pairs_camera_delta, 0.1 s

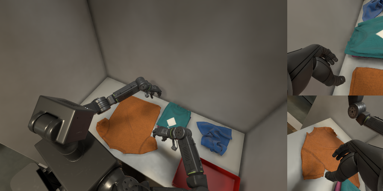R 94 265 948, -12 57 81, -88 -44 18, 41, tips 12 13 104, 18 66 106, 3 66 105, -11 66 102, -24 68 92. L 90 6 1147, 6 60 79, -93 32 -17, 40, tips 13 -13 105, 18 -66 105, 3 -66 106, -10 -67 102, -23 -69 92. Base. Camera 1069, -1 -62 -78

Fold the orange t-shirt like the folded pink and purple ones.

R: position x=+0 y=+20 z=+25 rotation rx=-0.1 ry=+0.0 rz=+0.0 grip=+1 thumb thumb_x=+0 thumb_y=+0 thumb_z=+0 index index_x=+0 index_y=+0 index_z=+0 middle middle_x=+0 middle_y=-1 middle_z=+0 ring ring_x=+0 ring_y=-1 ring_z=+0 little little_x=+0 little_y=-1 little_z=+0 | L: position x=+0 y=+20 z=+25 grip=+1 thumb thumb_x=+0 thumb_y=+0 thumb_z=+0 index index_x=+0 index_y=+0 index_z=+0 middle middle_x=+0 middle_y=+0 middle_z=+0 ring ring_x=+0 ring_y=+0 ring_z=+0 little little_x=+0 little_y=+0 little_z=+0 | base forward=+0 left=+0 turn_left=+0.0
